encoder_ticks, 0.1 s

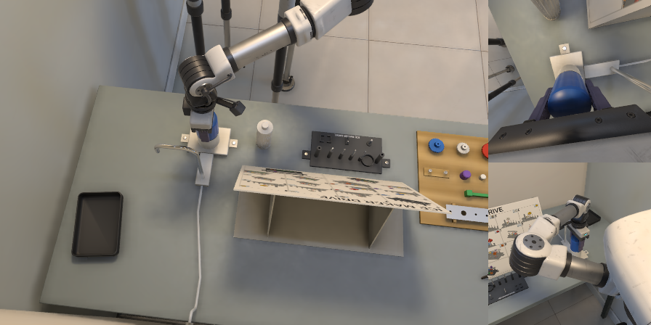R joints -77 108 90 126 75 79 -153, 617 88 946, 1 0 -100, 96 26 1, 58. Torso joints 632. Base. Camera 1035 325 1901, -35 -11 -93, -32 95 0
1170,3282,3073,3480,2903,2948,313,58,632,0,0,2048

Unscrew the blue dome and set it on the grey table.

1172,3284,3076,3479,2905,2950,309,69,632,0,0,2048
